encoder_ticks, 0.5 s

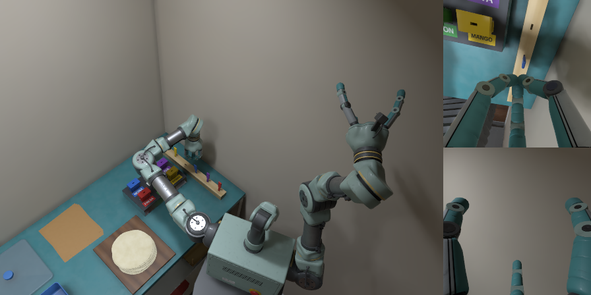R joints 164 -16 34 56 33 -147 165, 229 -145 982, 96 21 18, 27 -86 -44, 142, tips 0 -82 147, 71 41 147, -71 41 147. L joints 100 67 -89 97 -128 125 9, 459 432 187, 0 0 -100, 92 38 0, 0, tips 0 9 147, 7 -3 147, -6 -2 147. Torso joints 381. Base. Camera -511 -8 1533, 62 19 -76, 37 -93 7
3916,1867,2434,2690,2419,376,3920,142,0,-82,147,71,41,147,-71,41,147,3189,2814,1035,3155,588,3465,2154,0,0,9,147,7,-3,147,-6,-2,147,381,0,0,2048

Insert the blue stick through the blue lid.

3916,1867,2433,2690,2419,376,3920,142,0,-82,147,71,41,147,-71,41,147,3134,2793,1038,3149,605,3392,2112,28,0,21,147,19,-10,147,-19,-11,147,381,0,0,2048
